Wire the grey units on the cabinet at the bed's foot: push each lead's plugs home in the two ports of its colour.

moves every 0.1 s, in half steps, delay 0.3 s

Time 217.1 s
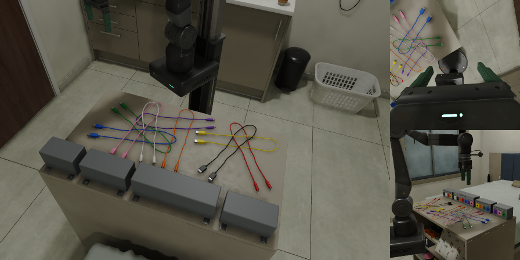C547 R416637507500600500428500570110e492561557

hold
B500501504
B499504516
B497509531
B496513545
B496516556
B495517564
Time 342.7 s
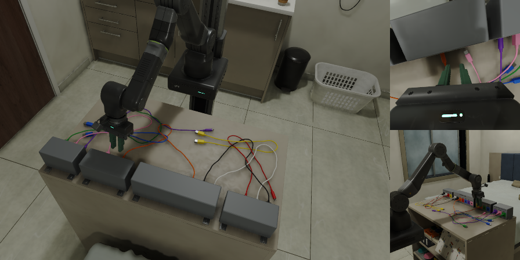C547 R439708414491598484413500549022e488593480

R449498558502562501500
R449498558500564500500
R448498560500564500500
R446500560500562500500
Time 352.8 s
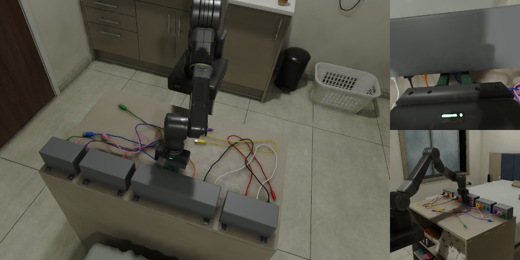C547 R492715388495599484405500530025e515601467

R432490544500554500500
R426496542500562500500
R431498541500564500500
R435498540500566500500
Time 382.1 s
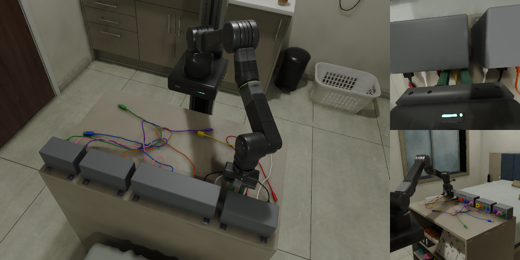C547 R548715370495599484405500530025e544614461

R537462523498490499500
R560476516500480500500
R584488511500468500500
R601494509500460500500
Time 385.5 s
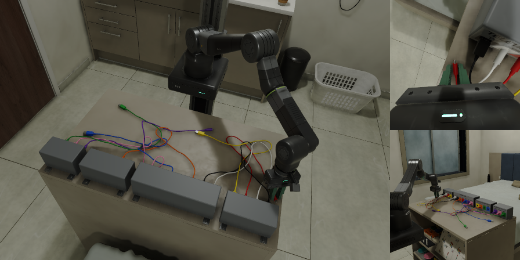C547 R588723374503598483401500483011e563623464

hold
R497470503500506500500
R495442505500512500500
R479430507500522500500
R458438511500536500500
R425460517500548500500
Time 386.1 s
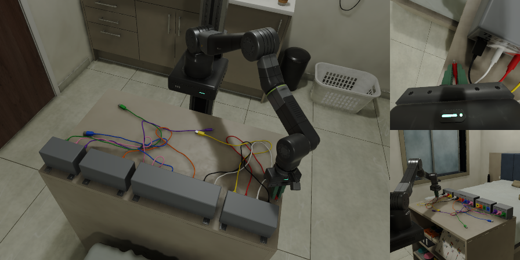C547 R587718374502598483401500486011e563622465

R398484524500552500500
R385496526500538500500
R383498526500520500500
R382498528500510500500
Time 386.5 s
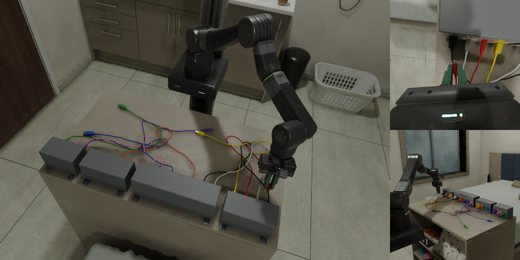C547 R575708377497598483401500516011e558612468

R382498528
R382498528
R383500526
R383498526
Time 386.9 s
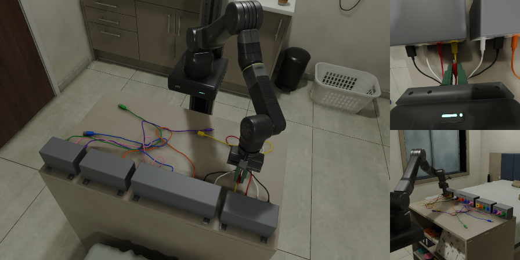C547 R549708382495598483405500531011e546602470

R385498526
R390504524
R402510517
R430522506
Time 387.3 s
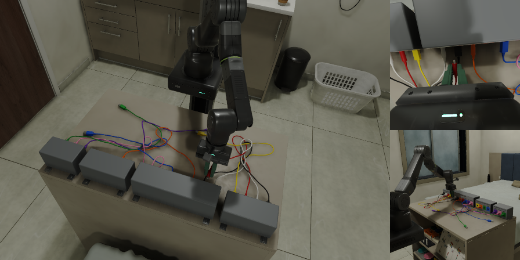C547 R523708388495598483405500530011e532596472

R458530495
R479524492
R491514495
hold
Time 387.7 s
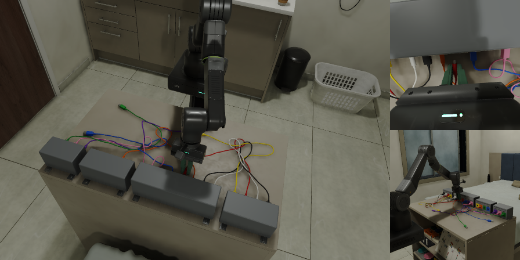C547 R504712390495598483405500531011e522596472

R500500500
hold
R499498502
hold
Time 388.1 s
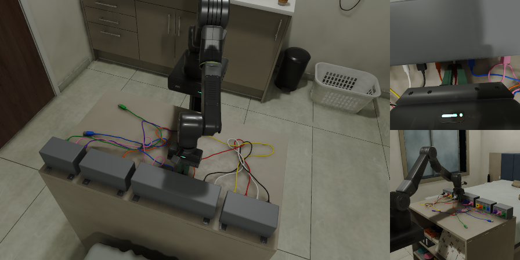C547 R503715389495598483405500531011e520599469

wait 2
R497498495
R497498489499498502500
R495498488
R494498490500500500500
R495498495
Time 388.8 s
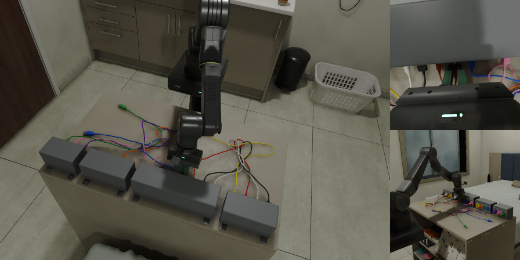C547 R502715388495598483405500530011e520599469

hold
hold
R494498484
R491498473
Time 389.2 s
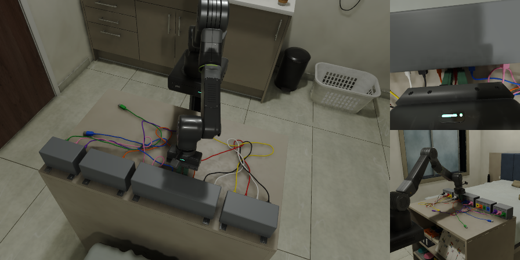C547 R502715386494599484405499530011e520601467

R492498477
R494498484
hold
R495498486
R499498498
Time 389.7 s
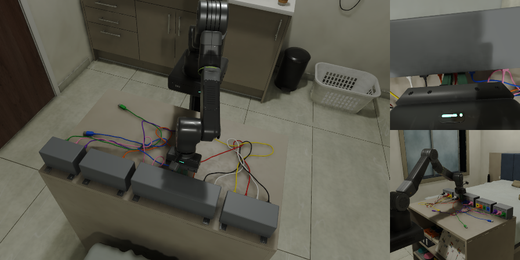C547 R501715384495599485405499530011e520603466

R500498506
R499498502
R497498497
R495498495
hold
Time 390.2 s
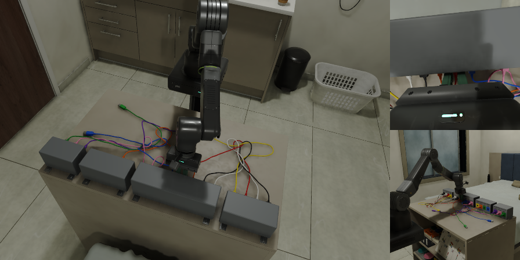C547 R501715384494598484405500530011e520602467

R497498495
hold
R497498495
hold
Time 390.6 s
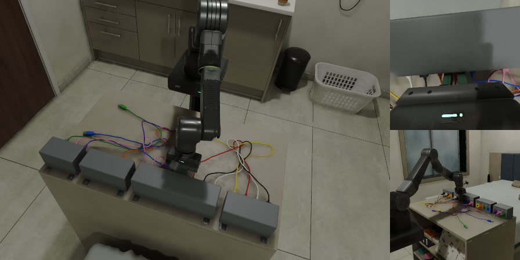C547 R501715384495599484405499530011e520602466

R497498495498500501511
R498498499
R499498502
hold
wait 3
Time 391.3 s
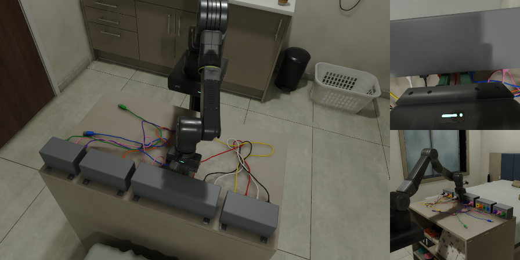C547 R501715384494598484405499530022e520602466

hold
R505476518500496500500
R512456539500490500500
R522460564500470500500
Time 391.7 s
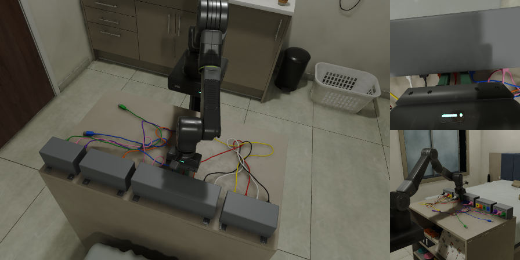C547 R501715384494598483405499530022e520601467

R530478581501450498504
R531490583501438498500
R530496579500434500500
R527500574500432500500
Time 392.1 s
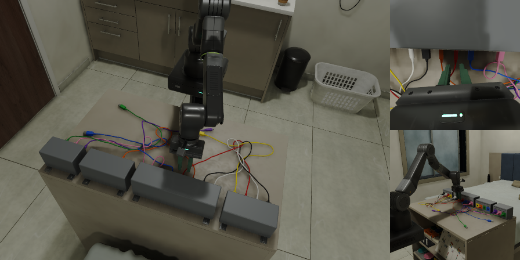C547 R505708395497598483401499513022e521593474

R527500570500430500500
R525498567502432501500
R526498565502432501500
R526498565500430500500
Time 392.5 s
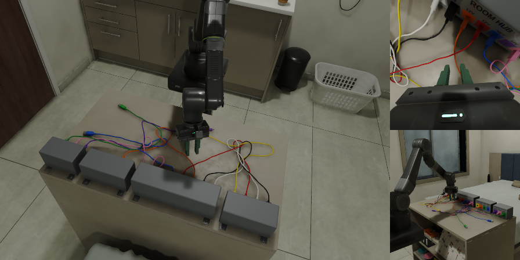C547 R512708411506598483407499463026e521584484

R525500567500430500500
R525498569500432500500
R526500571502432499500
R529502576502432501500
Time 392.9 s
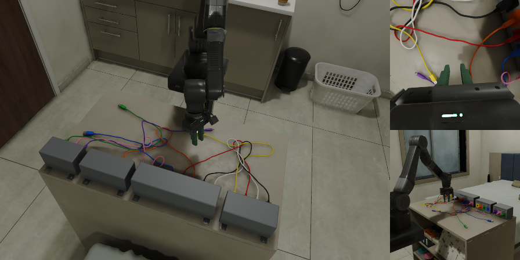C547 R517708426513598488439499421026e522579491

R530504579500434500500
R527506574500444500500
R522510562500458500500
R516510542500476500500
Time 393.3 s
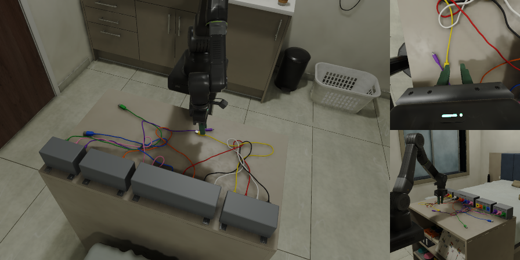C547 R524708442517599497486500401026e524576497

R507506521500490500500
R502502509
hold
R499498502
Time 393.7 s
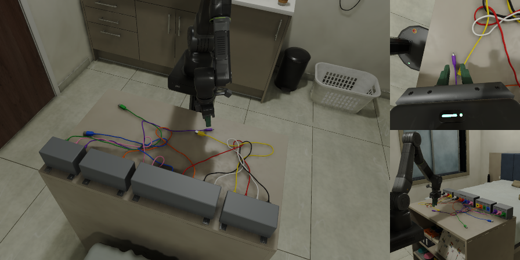C547 R528710453517599502513499401026e526574501

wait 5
R500500500
hold
hold
hold
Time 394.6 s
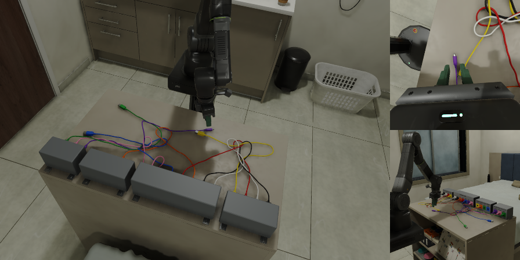C547 R528711454517599502514499401026e527573501

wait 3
R503518503501498498500
R508538502502496499500
R508540502
R506530502
R503524503
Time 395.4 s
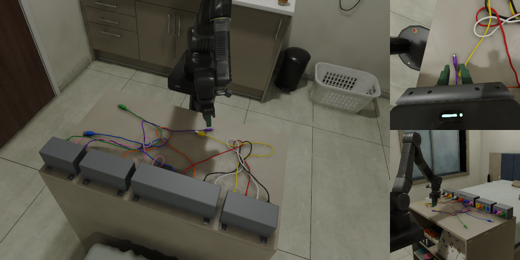C547 R529712454517598502515500401026e527574499

R503520503
R503514503
R501510502
R499506502
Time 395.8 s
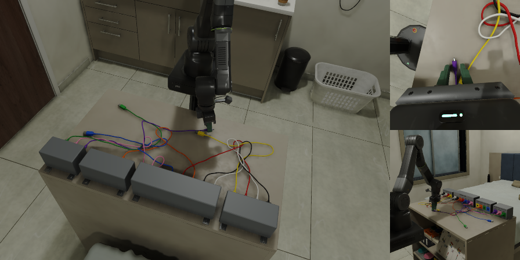C547 R530720454517598503516501401026e529579492

hold
hold
R499498502498500499474
hold
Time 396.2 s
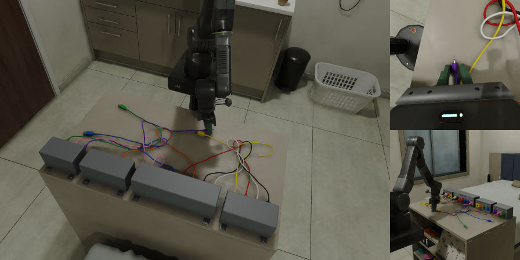C547 R531723454517598503516501401026e529580490

hold
hold
hold
hold
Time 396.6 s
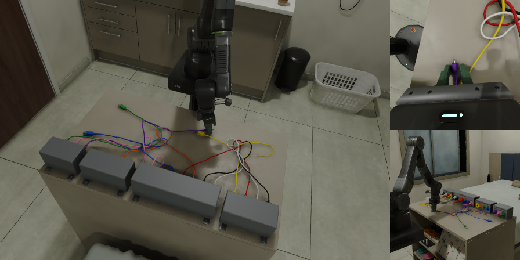C547 R531723454517598503516500401026e529580490

hold
hold
R499472502500506500500
R496444499500514500500
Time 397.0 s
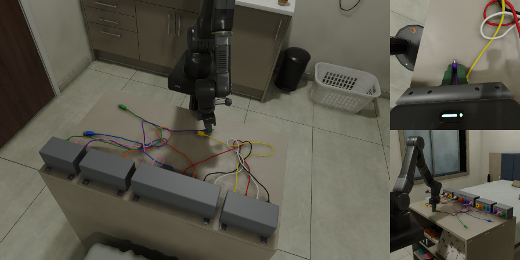C547 R531723454517598503516500401011e529580490

R487432488500528500500
R475440470500542500500
R459462452500552500500
R449484438500560500500
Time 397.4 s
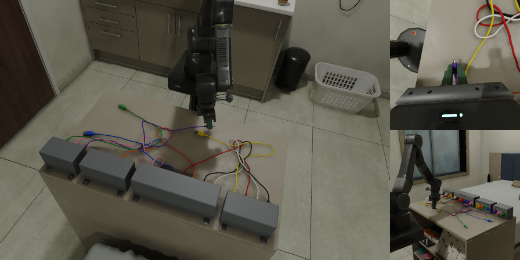C547 R530715453518598501508500400011e528577496

R446498433500566500500
R449500436500566500500
R452500441500566500500
R453500444499566502500
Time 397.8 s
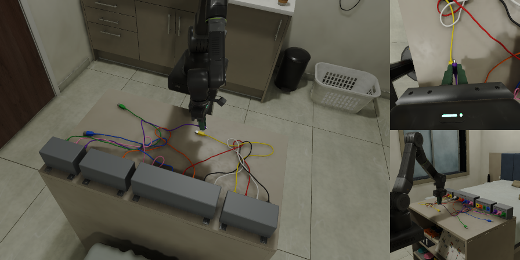C547 R521708441517598494466500406010e523574499

R453500444499566502500
R453500444500566500500
R451498443498566499500
R449498443498566501500
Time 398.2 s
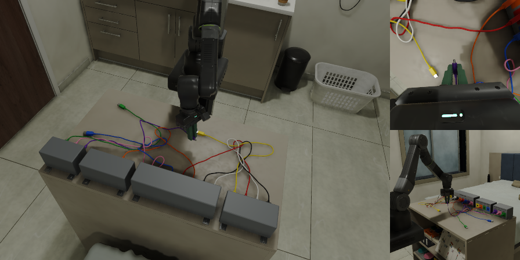C547 R510708428511599487424500435010e519578493

R449498438499566502500
R448500434500566500500
R442506430500562500500
R442512430500556500500
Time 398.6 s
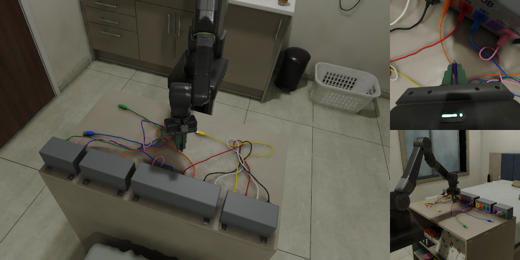C547 R499708414503598483402500480011e516582486

R457522447498538501500
R472530465498520501500
R486524482
R494514492
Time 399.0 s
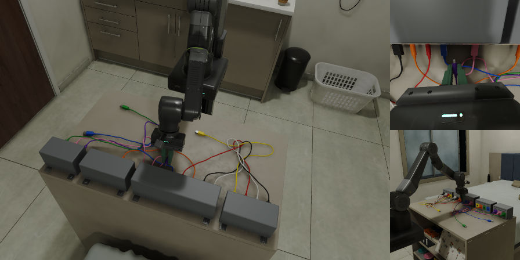C547 R487711399496599484403500525011e512591476

hold
hold
hold
hold
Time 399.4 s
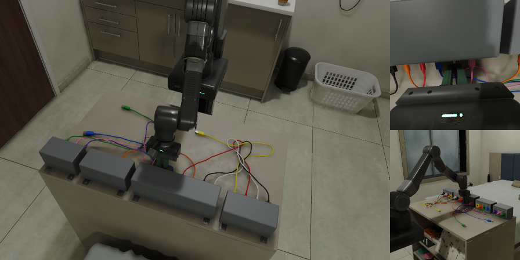C547 R484715395495598483405500530011e510597471

hold
hold
hold
hold
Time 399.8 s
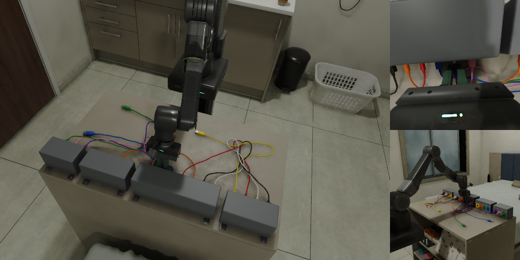C547 R484715395495598483405500530011e510597471

hold
hold
hold
hold
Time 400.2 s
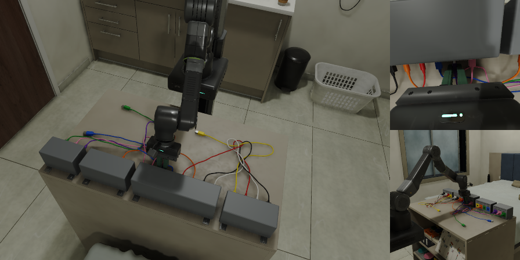C547 R484715395495598483405500530011e510597471

hold
R497498497
R494500490
R495500488
